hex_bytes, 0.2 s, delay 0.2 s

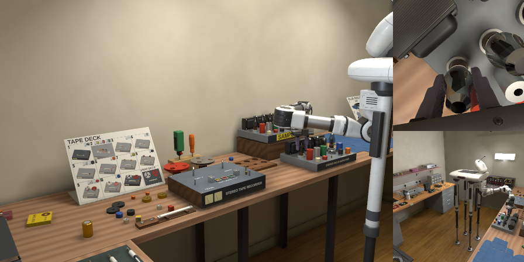R 563 508 1882, 0 100 1, 99 0 12, 36. Base. Camera 610, -1 21 98, 100 3 0

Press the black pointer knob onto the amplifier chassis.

8007FF7C080080080091D800800800
